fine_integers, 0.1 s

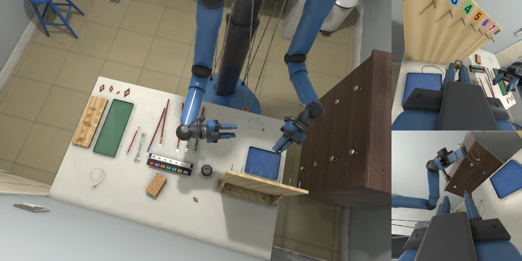R 492 -143 1078, 3 99 -14, 63 -12 -77, 36. L 599 37 1083, 59 -68 -43, -55 -73 41, 14. Base. Camera 787 -345 2101, -29 3 -96, 10 99 0
49170,-14341,107808,-16430,-5570,-5238,3616,59923,3742,108303,21679,-4255,11072,1373,0,0,0

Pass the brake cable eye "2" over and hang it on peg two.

49187,-14338,107794,-16424,-5569,-5231,3616,62469,5032,109076,22613,-3501,12529,785,-3,15,4
